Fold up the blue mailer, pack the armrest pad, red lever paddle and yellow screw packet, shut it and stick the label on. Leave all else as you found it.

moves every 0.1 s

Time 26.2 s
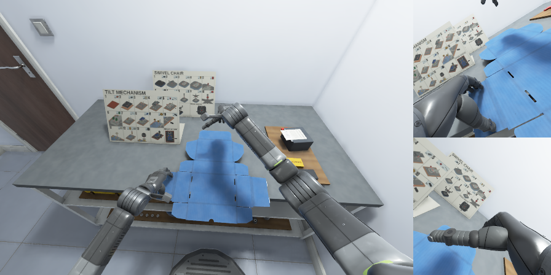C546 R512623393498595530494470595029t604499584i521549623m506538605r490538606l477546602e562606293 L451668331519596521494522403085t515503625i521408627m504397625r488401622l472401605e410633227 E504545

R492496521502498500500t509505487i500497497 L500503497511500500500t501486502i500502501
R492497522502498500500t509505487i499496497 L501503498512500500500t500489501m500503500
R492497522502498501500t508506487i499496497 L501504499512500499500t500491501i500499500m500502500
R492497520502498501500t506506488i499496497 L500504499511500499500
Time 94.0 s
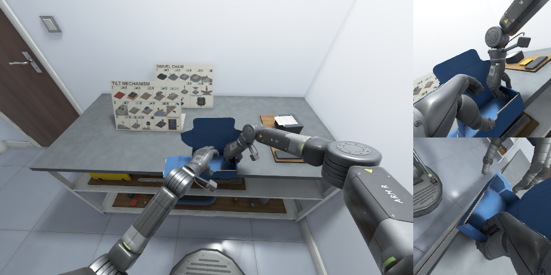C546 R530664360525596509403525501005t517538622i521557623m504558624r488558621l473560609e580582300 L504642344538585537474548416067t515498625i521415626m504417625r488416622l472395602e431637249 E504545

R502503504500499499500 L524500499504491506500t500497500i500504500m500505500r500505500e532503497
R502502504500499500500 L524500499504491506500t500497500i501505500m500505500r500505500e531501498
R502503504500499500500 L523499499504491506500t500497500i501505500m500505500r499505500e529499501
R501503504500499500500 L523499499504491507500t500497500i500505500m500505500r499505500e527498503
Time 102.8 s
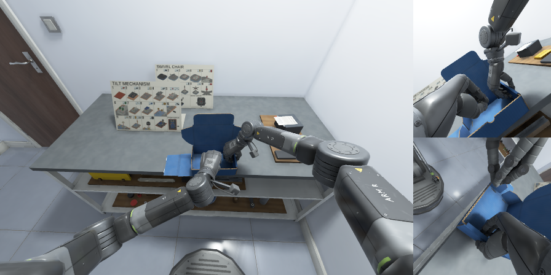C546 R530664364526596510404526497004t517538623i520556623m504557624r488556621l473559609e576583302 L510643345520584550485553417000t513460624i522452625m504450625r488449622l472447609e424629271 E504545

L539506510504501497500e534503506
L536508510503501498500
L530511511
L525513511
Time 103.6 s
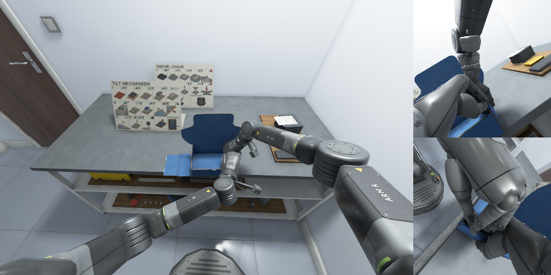C546 R529664364526596510404526497004t517538623i520557623m504557624r488556621l473559609e576583302 L530652352524581554486558419000t513459623i522452625m504450625r488450621l472447609e442630273 E504545

L499511502t501493497i500501499m500502499
L498511502t503482491i499508495m500506496
L498512503t504472483i498515491m501510494
L498512504
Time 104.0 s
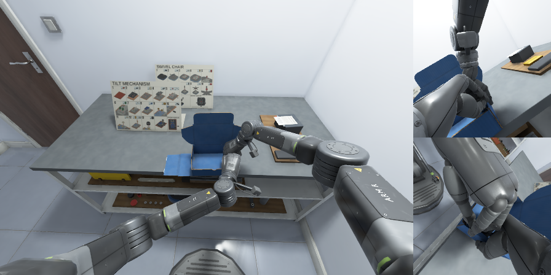C546 R530664364526596510404526497004t517538623i520557623m504557624r488556621l473559609e576583302 L530654352524581554486558420000t514451620i522450625m504450625r488449622l472447609e443630273 E504545

L498511503t504477486
L498512502i502521491e498499502
L498513502t504478488
L498514503t504481491i503524491m501512496r500504500l500504500
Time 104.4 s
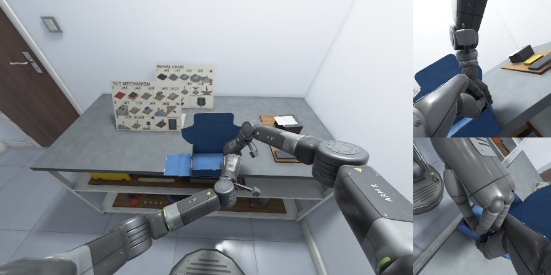C546 R530664364526596510404526497004t517538623i520557623m504557624r488556621l473559609e576583303 L530654352524580555486559420000t514449619i518445626m504449625r488449622l472447609e443630273 E504545

L498515503t503486495i502522492m500510497
L498516503t502491497i502520493m500509497
Lt501496499i501517494m499507497
Lt501500501i497511496m501504498r500496500l500497500
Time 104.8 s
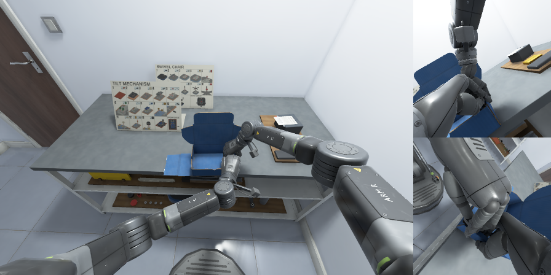C546 R530664365526596510404526497004t516538623i520557623m504557624r488556621l473559609e575583303 L530656352524580554486558420000t516442616i527452625m504452625r488453622l472451609e443630273 E504545

Li494504498r500496500
Lt501504503i495506497l500497500
Lt501502502i497510496m501502498
Lt502502501
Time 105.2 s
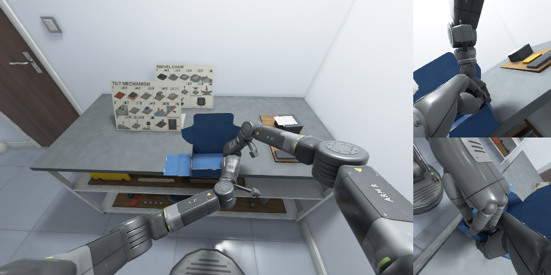C546 R530664364526596510404526497004t516538623i520557623m504557624r488556621l473559609e575583303 L530656352524580554486558420000t515440616i523448626m504451624r488449622l472447609e443630273 E504545

L497509504t502501501i497512495m501503498
Lt502500501m501504498
Lt502499500
Li497513494
Lt503498499i497514494m501505498
Lt503497499
Lt504499497i496514494
hold
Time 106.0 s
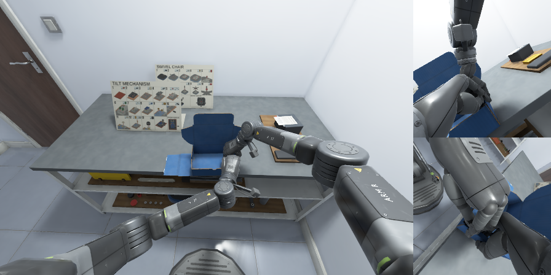C546 R530664364526596510404526497004t516538623i520557623m504557624r488556621l473559609e575583303 L530656352524580554486558420000t515440616i524450625m504452624r488449622l472447609e443630273 E504545

Li495513494
Li495511495
Lt503497499m500503499
Li497513494
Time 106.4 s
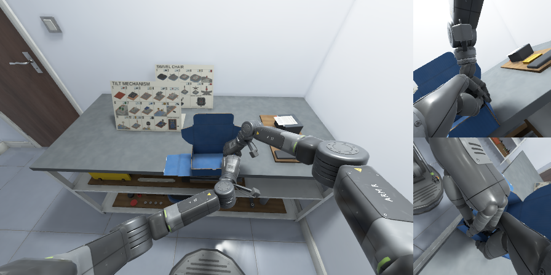C546 R530664364526596510404526497004t516538623i520557623m504557624r488556621l473559609e575583302 L530656352524580555486558420000t514441615i522450625m504453623r488449622l472447609e443630273 E504545

hold
Lm501503499
Li498514494
Lm501503499
hold
Li498515493
Lm501502499
L496507503
L496501503m501502500
L496493503
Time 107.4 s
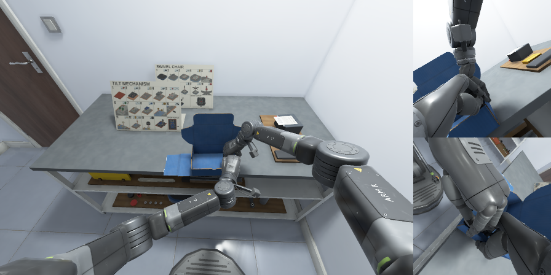C546 R529664364526596510404526497004t516538623i520557623m504557624r488556621l473559609e575583302 L530656352523581554485558420000t513440615i521449625m503452623r488449622l472447609e443630273 E504545

L497486503499499501500i498516493
L500479502500498503500
L506478499500496506500i498515493m501501499
L510483497500494508500e519492511
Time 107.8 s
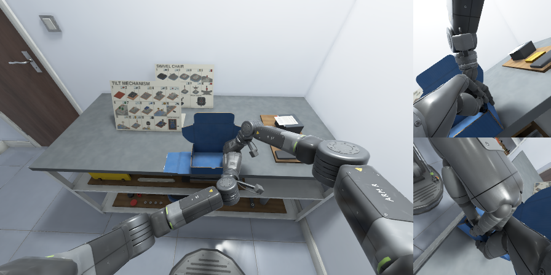C546 R529664364526596510403526497004t517538623i520557623m504557624r488555621l473559609e576583301 L531651351517583554485556419000t513442616i521452625m503453624r488450621l472447609e446629273 E504545

R503507497500500500500 L506499496499495507500i498511495m501504498e512492511
L503505499m501504498e504495508
L500510500e500498502
L499513500
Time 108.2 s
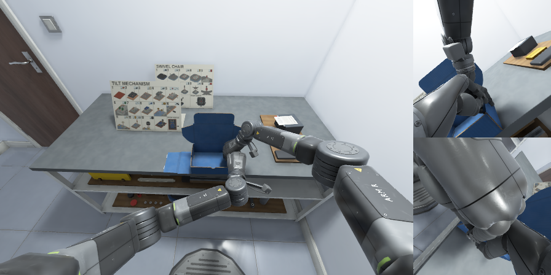C546 R529665364525596510403526497004t516538623i520557623m504557624r488555621l473559609e575583302 L532652351509584554486555417000t513443616i520452624m503453624r488449622l472447609e449627277 E504545

L499512499
L499513499
L499515499
L499516499
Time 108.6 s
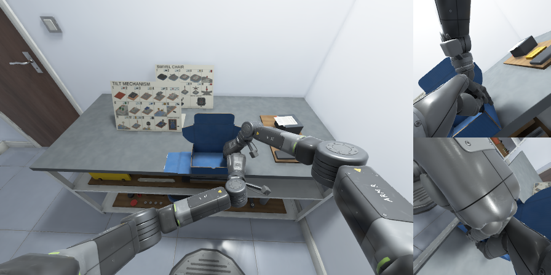C546 R530665365525596511403526497004t516538623i520557623m504557624r488555621l473559609e575583302 L532653352510583555486556419000t513442616i520452624m503452623r488449622l472447609e450627277 E504545

L499518500
L499520500
L498521500
L498522499
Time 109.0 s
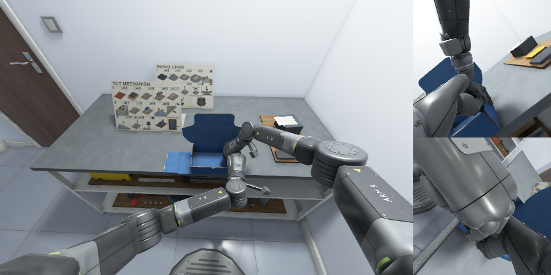C546 R530665365525596511403526497004t516538623i519557623m504557624r488555621l473559609e575583302 L533654352510582556485557419000t513442616i520452624m503451623r488449622l472447609e450627277 E504545

L498523500
L498524500
hold
hold
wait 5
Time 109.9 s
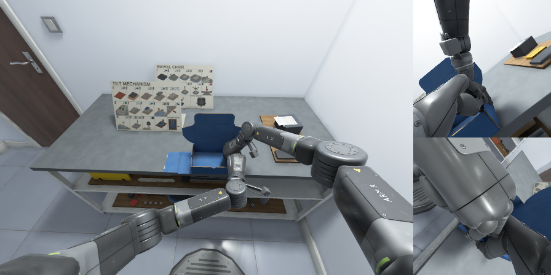C546 R530665365525596511403526497004t516538623i519557623m504557624r488555621l473559609e575583303 L533654352510582557485558420000t513442615i520452624m503451623r488449622l472447609e450627277 E504545

L497518500
L497512499
L497501498
L495489497e493500503
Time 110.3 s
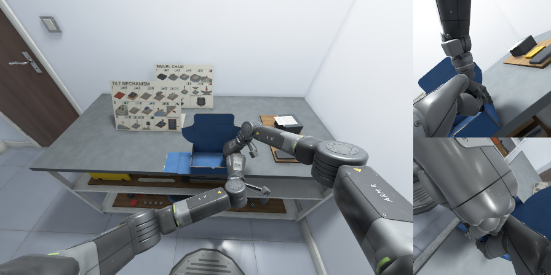C546 R529665364525596510403526497004t516538623i520557623m504557624r488555621l473559609e575583302 L531653350509584554485555418000t513442616i520452624m503452624r488449622l472447609e449627276 E504545

L487480495e485500503
L477475493e476501501
Rm501493496r500497499 L467480491499500499500e467502497
L460485492498501499500e460501496
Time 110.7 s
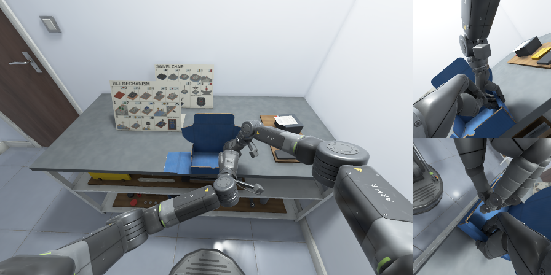C546 R529665364525596510403526497004t516538622i520557623m504557624r488556621l473559609e575583302 L521644347510584553486554417000t513443616i520452624m503452624r488449622l472447609e439628276 E504545

L454490493497502497500e452499494
L452494494496503496500
L461497496496503496500
L472498498497502497500
